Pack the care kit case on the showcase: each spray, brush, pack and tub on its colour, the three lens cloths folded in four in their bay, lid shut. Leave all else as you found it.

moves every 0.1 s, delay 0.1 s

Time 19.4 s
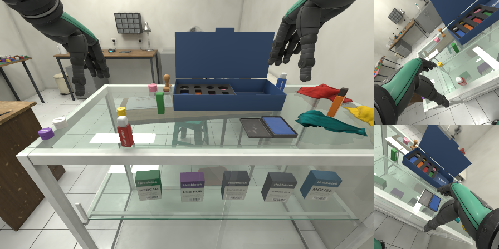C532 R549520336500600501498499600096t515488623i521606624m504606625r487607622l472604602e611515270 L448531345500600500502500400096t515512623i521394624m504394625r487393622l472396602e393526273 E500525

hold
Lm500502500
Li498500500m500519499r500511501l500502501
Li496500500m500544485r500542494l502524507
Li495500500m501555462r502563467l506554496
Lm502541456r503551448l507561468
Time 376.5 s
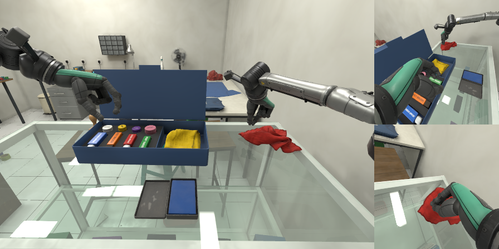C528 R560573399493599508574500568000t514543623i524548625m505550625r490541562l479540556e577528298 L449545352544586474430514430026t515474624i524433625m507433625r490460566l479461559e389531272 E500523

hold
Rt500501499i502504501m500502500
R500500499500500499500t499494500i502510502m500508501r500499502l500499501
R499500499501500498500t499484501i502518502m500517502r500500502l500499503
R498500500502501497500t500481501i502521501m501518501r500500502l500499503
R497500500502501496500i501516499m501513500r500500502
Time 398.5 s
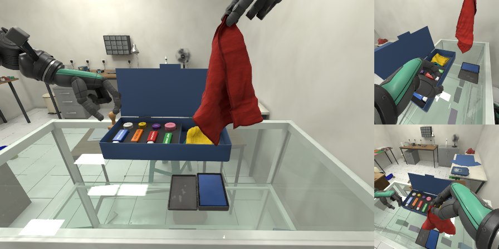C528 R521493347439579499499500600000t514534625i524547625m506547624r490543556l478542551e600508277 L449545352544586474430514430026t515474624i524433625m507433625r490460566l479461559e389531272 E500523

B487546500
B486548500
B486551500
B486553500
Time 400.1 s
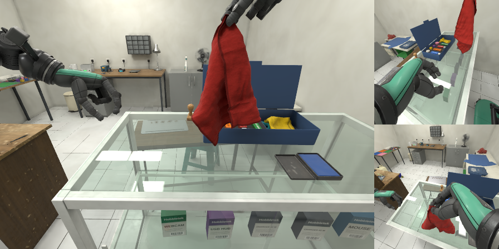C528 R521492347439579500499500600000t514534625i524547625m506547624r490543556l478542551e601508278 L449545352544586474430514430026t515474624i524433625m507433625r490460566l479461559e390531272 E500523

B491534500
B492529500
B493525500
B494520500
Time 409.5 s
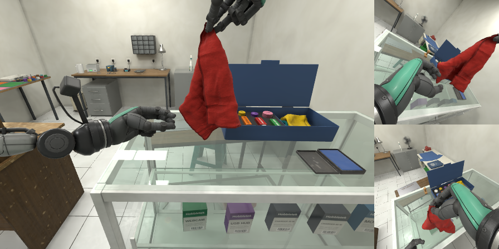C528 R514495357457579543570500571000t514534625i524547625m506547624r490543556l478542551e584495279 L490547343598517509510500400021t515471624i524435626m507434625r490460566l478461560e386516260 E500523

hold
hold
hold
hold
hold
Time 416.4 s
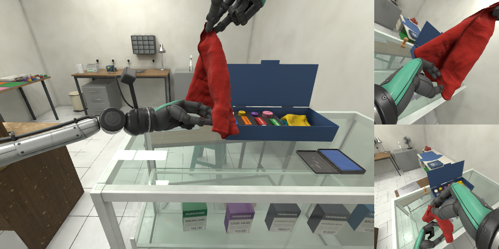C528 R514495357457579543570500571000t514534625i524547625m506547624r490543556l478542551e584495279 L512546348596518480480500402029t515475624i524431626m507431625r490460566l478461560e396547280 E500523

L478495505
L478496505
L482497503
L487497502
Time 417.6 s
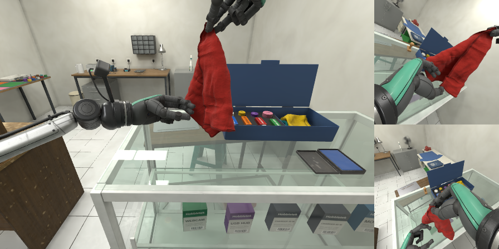C528 R514495357457579543570500571000t514534625i524547625m506547624r490543556l478542551e584495279 L500544351596518480480500402034t515478624i524429626m507429625r490460566l478461560e392551276 E500523

hold
hold
hold
hold
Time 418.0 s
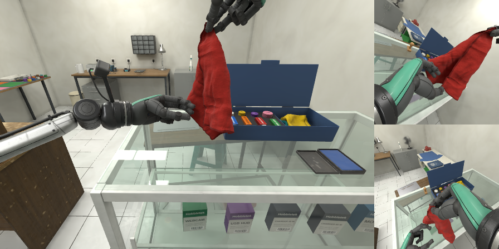C528 R514495357457579543570500571000t514534625i524547625m506547624r490543556l478542551e584495279 L500544351596518480480500402034t515478624i524429626m507429625r490460566l478461560e392551276 E500523

hold
hold
hold
hold
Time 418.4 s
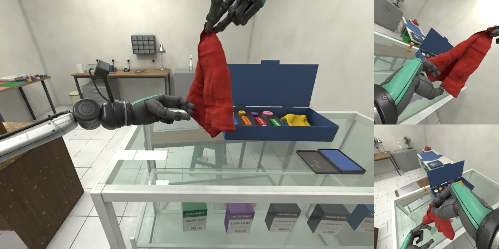C528 R514495357457579543570500571000t514534625i524547625m506547624r490543556l478542551e584495279 L500544351596518480480500402034t515478624i524429626m507429625r490460566l478461560e392551276 E500523

hold
hold
hold
hold
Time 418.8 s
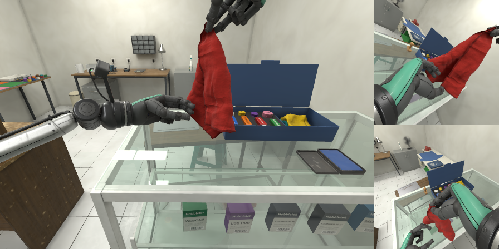C528 R514495357457579543570500571000t514534625i524547625m506547624r490543556l478542551e584495279 L500544351596518480480500402034t515478624i524429626m507429625r490460566l478461560e392551276 E500523

hold
hold
hold
hold
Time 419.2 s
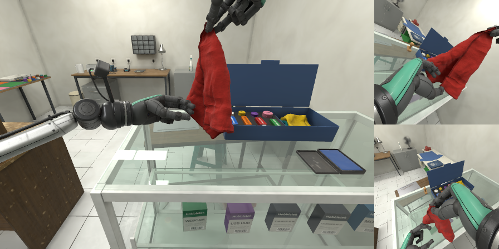C528 R514495357457579543570500571000t514534625i524547625m506547624r490543556l478542551e584495279 L500544351596518480480500402034t515478624i524429626m507429625r490460566l478461560e392551276 E500523

hold
hold
hold
hold
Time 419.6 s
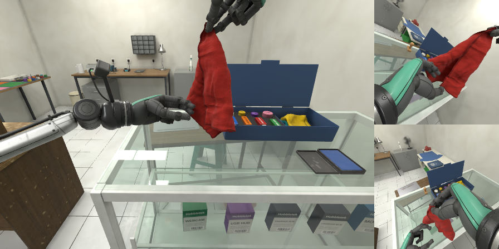C528 R514495357457579543570500571000t514534625i524547625m506547624r490543556l478542551e584495279 L500544351596518480480500402034t515478624i524429626m507429625r490460566l478461560e392551276 E500523

hold
L501500500499501500500
L502500500
L503501500498501501500
L504501500496502501500
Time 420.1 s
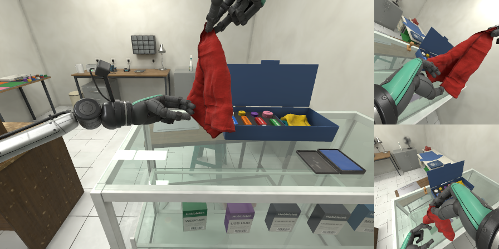C528 R514495357457579543570500571000t514534625i524547625m506547624r490543556l478542551e584495279 L501544351596518479479499402034t515478624i524429626m507429625r490460566l478461560e393551276 E500523

L505501501495502501500
L505502501495502501500e504494505
L505502501495502502500
L505502500495503502500
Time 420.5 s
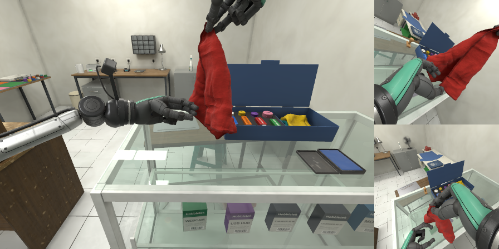C528 R514495357457579543570500571000t514534625i524547625m506547624r490543556l478542551e584495279 L503545351595518474476490403034t515478624i524429626m507429625r490460566l478461560e395549278 E500523

L505502500495503502500
L505502500495502501500
L506502501495502501500
L506502500496502502500
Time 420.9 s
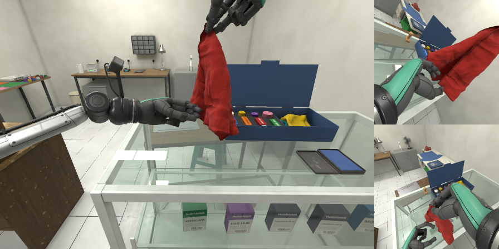C528 R514495357457579543570500571000t514534625i524547625m506547624r490543556l478542551e584495279 L505546351594517470473484405034t515478624i524429626m507429625r490460566l478461560e397548281 E500523

L510502499496502502500
L513503497497501501500
L514503496498501500500
L512503496
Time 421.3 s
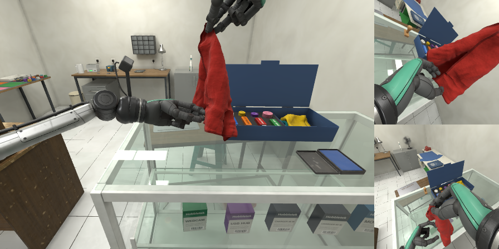C528 R514495357457579543570500571000t514534625i524547625m506547624r490543556l478542551e584495279 L509547351593517467471478407034t515478624i524429626m507429625r490460566l478461560e400548283 E500523

L510502497
L507501498
hold
hold
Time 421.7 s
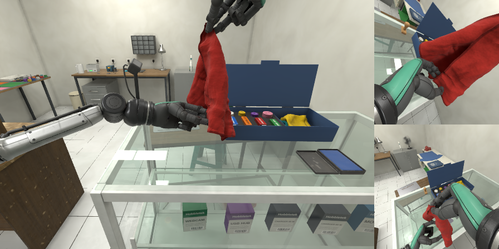C528 R514495357457579543570500571000t514534625i524547625m506547624r490543556l478542551e584495279 L513548350593517466470478407034t515478624i524429626m507429625r490460566l478461560e401548284 E500523

hold
hold
hold
hold
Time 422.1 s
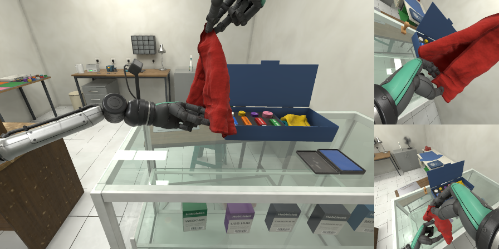C528 R514495357457579543570500571000t514534625i524547625m506547624r490543556l478542551e584495279 L513548349593517466470478407034t515478624i524429626m507429625r490460566l478461560e401548284 E500523

hold
hold
hold
hold
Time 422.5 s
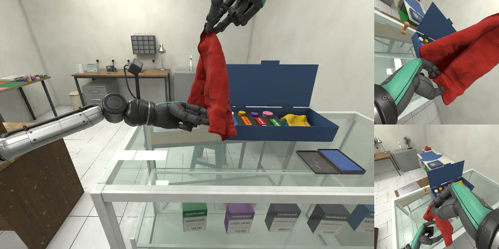C528 R514495357457579543570500571000t514534625i524547625m506547624r490543556l478542551e584495279 L513548350593517466470478407034t515478624i524429626m507429625r490460566l478461560e401548284 E500523

hold
hold
hold
hold
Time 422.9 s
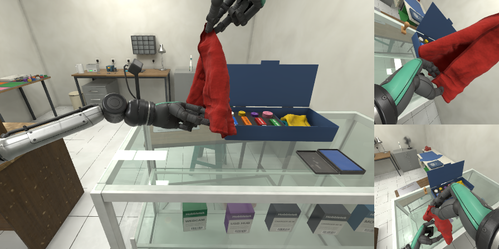C528 R514495357457579543570500571000t514534625i524547625m506547624r490543556l478542551e584495279 L513548350593517466470478407034t515478624i524429626m507429625r490460566l478461560e401548284 E500523

hold
hold
hold
hold
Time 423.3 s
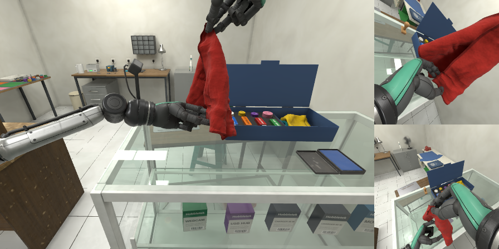C528 R514495357457579543570500571000t514534625i524547625m506547624r490543556l478542551e584495279 L513548350593517466470478407034t515478624i524429626m507429625r490460566l478461560e401548284 E500523

hold
hold
hold
hold
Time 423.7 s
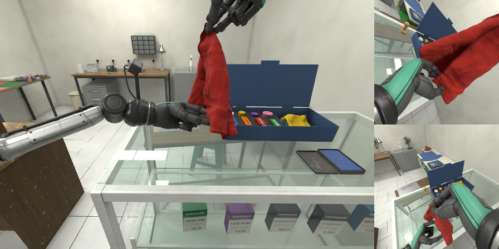C528 R514495357457579543570500571000t514534625i524547625m506547624r490543556l478542551e584495279 L513548350593517466470478407034t515478624i524429626m507429625r490460566l478461560e401548284 E500523

hold
hold
hold
hold
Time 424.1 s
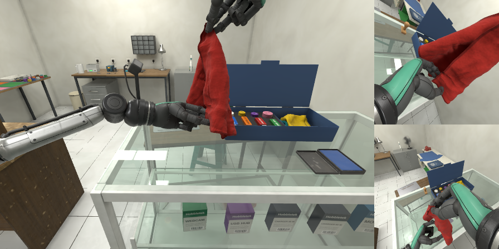C528 R514495357457579543570500571000t514534625i524547625m506547624r490543556l478542551e584495279 L513548350593517466470478407034t515478624i524429626m507429625r490460566l478461560e401548284 E500523

hold
Lt500497500i500504500m500502500
Lt500495500i500506500m500504500
Lt500495500i500506499m500504500
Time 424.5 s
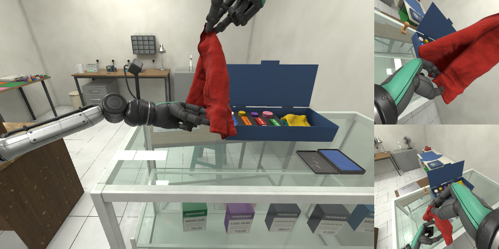C528 R514495357457579543570500571000t514534625i524547625m506547624r490543556l478542551e584495279 L513548350593517466470478407029t515475624i524432626m507430625r490460566l478461560e401548284 E500523

Lt500496500i500506499m500504500
Lt500496500i500505500m500504500
Lm500504500
Lt500496500i500504500m500505500
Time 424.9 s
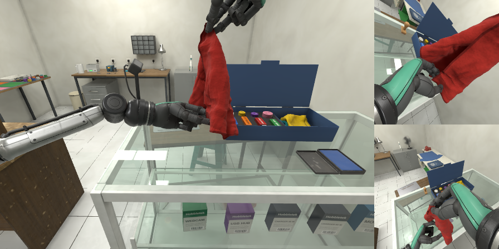C528 R514495357457579543570500571000t514534625i524547625m506547624r490543556l478542551e584495279 L513548350593517466470478407017t515470624i524439625m506436625r490460566l478461560e401548284 E500523

Lt500496500i500505500m500505500
Lt500496500i500505500m500505500
Lt500496500i500505500m500505500
Lt500496500i500505500m500505500
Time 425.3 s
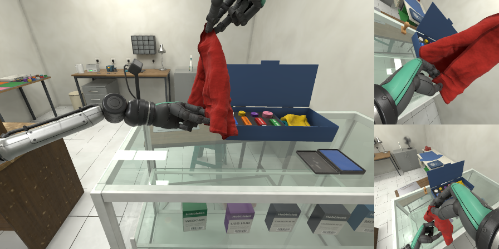C528 R514495357457579543570500571000t514534625i524547625m506547624r490543556l478542551e584495279 L513548350593517466470478407008t515466624i524444626m506442625r490460566l478461560e401548284 E500523

Lt500496500i500505500m500505500
Lt500496500i500506500m500505500
Lt500496500i500506499m500505500
Lt500495500m500505500
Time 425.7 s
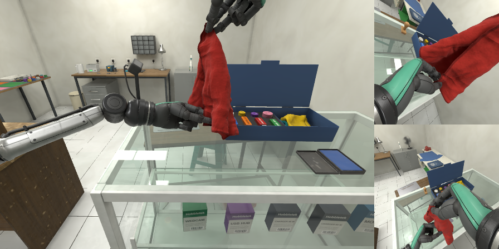C528 R514495357457579543570500571000t514534625i524547625m506547624r490543556l478542551e584495279 L513548350593517466470478407000t515463625i525450626m507447626r490460566l478461560e401548284 E500523

Lt500494500m500506500
Lt500495499m499503499
Lt500488497i498506498m499506497r500500499l501500499
Lt501483494i497508497m499509495r500500497l501500497
Lt501481494i496509497m499510495
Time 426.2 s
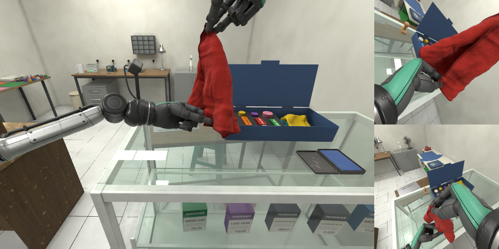C528 R514495357457579543570500571000t514534625i524547625m506547624r490543556l478542551e584495279 L513548350593517466470478407000t515462626i525451625m507448627r490460565l479461559e401548284 E500523

Lr500500497l501500497
Lr500500497l501499497
Lt501483494
Lr500500497l500500498
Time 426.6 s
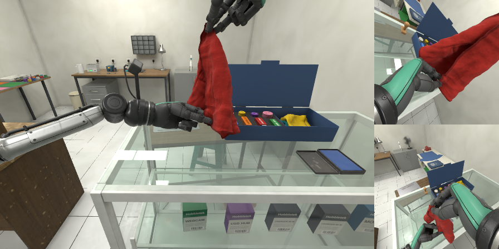C528 R514495357457579543570500571000t514534625i524547625m506547624r490543556l478542551e584495279 L513548350593517466470478407000t515461625i524450626m506451626r490460561l479460555e401548284 E500523

Ll500500498
Lr500499497l500500498
Ll500499498
Lr500499498
Lr500499498l500499499
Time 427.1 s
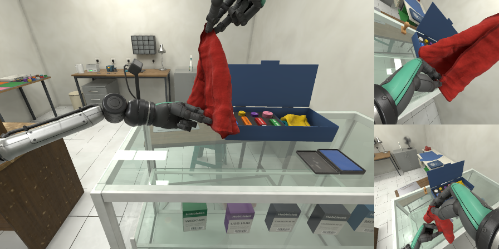C528 R514495357457579543570500571000t514534625i524547625m506547624r490543556l478542551e584495279 L513548350593517466470478407000t515461625i524450626m506451626r490459557l479460552e401548284 E500523

L499499500501500501500l500499499
R501500501500499500500 L497499501501500502500r500499499
R502500502500498500500 L494498502501499503500r499498499
R503500504500497500500 L491498503501499504500
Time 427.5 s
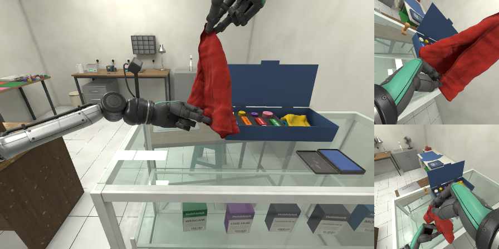C528 R514495358456579543569500572000t514534625i524547625m506547624r490543556l478542551e585496279 L512548350592520467471478407000t515461625i524450626m506451626r490458556l478459551e400546284 E500523

R503500505500496500500 L488497505502499505500
R503501506500495500500 L485496506502499506500
R503502507500494499500 L482495507503499507500
R504502507500493499500 L481494507503499508500e495485496
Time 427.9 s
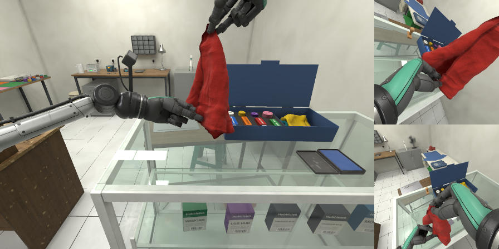C528 R516496360453580539563499578000t514534625i524547625m506547624r490543556l478542551e586497280 L504547353590530469475479405000t515460625i524450626m506451626r490457556l478459551e398543283 E500523

R504503508500493500500 L479493509503498510500e495484496
R504504508500492500500 L478491509504498510500e495485495
R503506509499492499500 L477491510504498511500
R503505510500491499500 L476488511504498511500
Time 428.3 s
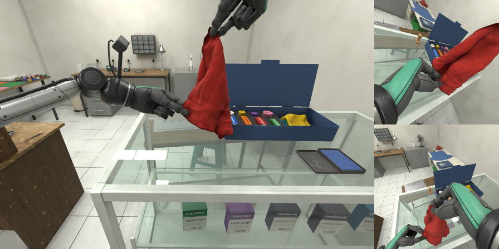C528 R517498363450580533555499584000t514534625i524547625m506547624r490543556l478542551e588500281 L496544356586543473480480404000t515460625i524450626m506451626r490457556l478459551e397537281 E500523

R503508511500491499500 L476489511504498512500
R503508511500491499500 L476487512505498513500
R501509510500490499500 L477486513505498513500
R501510510499490499500 L477485513505498513500
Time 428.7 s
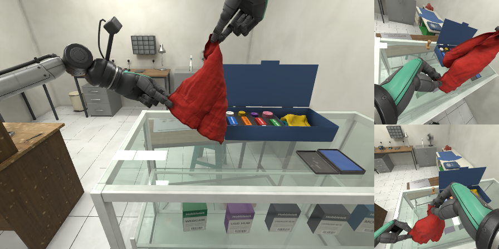C528 R518501368448581526542499591000t514534625i524547625m506547624r490543556l478542551e590504283 L485540362578559479487483402000t515460625i524450626m506451626r490457556l478459551e397531281 E500523

R500510510499490499500 L477485512505498513500
R499511510500490499500 L478484512505498512500
R498512510500491499500 L480483512505498512500
R498512510500491499500 L481483512505498513500
